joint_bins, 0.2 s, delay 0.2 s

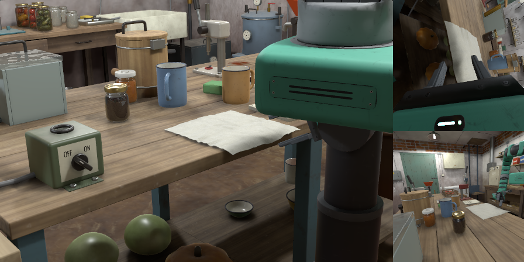R joints 81 28 36 31 10 11 -73, 239 -198 35, 86 30 -41, 46 -14 88, 60. Torso joints 494. Camera -263 912 432, 53 -79 -31, -84 -55 -3

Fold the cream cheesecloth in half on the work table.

121 131 125 125 146 134 110 138 129
